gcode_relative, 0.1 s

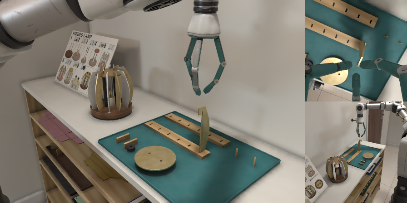R 571 -290 219, 0 0 -100, -5 -100 0, 17, tips 0 -15 199, 13 7 199, -13 8 199. Base. Camera 59 -778 478, 54 75 -39, 81 -58 -1

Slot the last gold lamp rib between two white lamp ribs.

G91 G1 X0.3 Y-0.6 Z-6.4 A0.1 B0.2 C0.5 S16.5
